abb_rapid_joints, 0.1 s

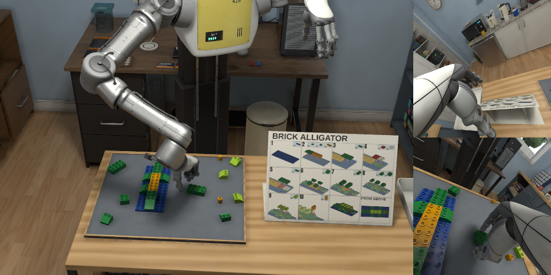R joints 57 62 -81 96 118 -66 -100, 500 -296 61, -1 1 -100, -65 76 1, 24, tips 14 23 134, 16 79 135, 7 47 80, -11 43 71. L joints 99 59 -61 125 79 -96 87, 579 96 552, 0 0 -100, -100 0 0, 104, tips 9 10 133, 25 -112 135, 6 -113 135, -11 -113 131. Torso joints 831. Base. Camera 1781 -711 1222, -76 29 -58, 36 93 1
T_ROB_R: MoveAbsJ [56.9,62.3,-81.1,96.1,118.1,-65.6,-100.5], vmax, fine, tool0;
T_ROB_R: g_MoveTo 24.3;
T_ROB_R: Set_thumb [14.0,22.8,133.9];
T_ROB_R: Set_index [16.1,79.4,135.3];
T_ROB_R: Set_middle [7.0,47.3,79.7];
T_ROB_R: Set_ring [-10.7,43.3,71.2];
T_ROB_L: MoveAbsJ [98.6,58.9,-61.1,125.5,79.4,-95.5,87.2], vmax, fine, tool0;
T_ROB_L: g_MoveTo 103.7;
T_ROB_L: Set_thumb [8.8,9.9,133.1];
T_ROB_L: Set_index [24.9,-112.5,134.8];
T_ROB_L: Set_middle [6.5,-112.6,135.3];
T_ROB_L: Set_ring [-11.4,-113.1,131.3];
Set_torso [830.9];
Set_base [0.0,0.0,0.0];

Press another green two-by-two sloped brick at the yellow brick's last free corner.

T_ROB_R: MoveAbsJ [57.8,57.7,-78.6,88.9,119.0,-58.5,-88.0], vmax, fine, tool0;
T_ROB_R: g_MoveTo 24.4;
T_ROB_R: Set_thumb [14.3,22.7,133.9];
T_ROB_R: Set_index [15.9,79.2,135.3];
T_ROB_R: Set_middle [6.9,47.2,79.2];
T_ROB_R: Set_ring [-10.7,43.7,70.9];
T_ROB_L: MoveAbsJ [98.6,58.9,-61.1,125.7,79.5,-95.6,87.3], vmax, fine, tool0;
